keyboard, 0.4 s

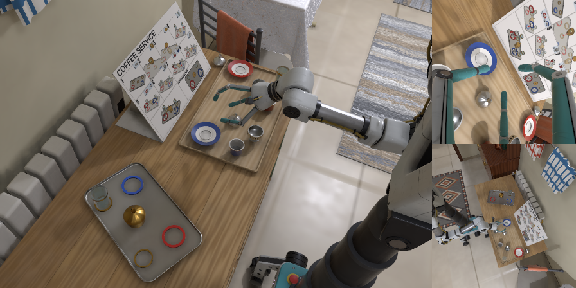R 70 926 841, -67 68 29, 2 -37 93, 69, tips 0 -41 199, 35 20 200, -35 21 200. Base. Camera 1049, 4 80 60, 100 -5 0

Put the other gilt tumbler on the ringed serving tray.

> d74 r1 w63 e10
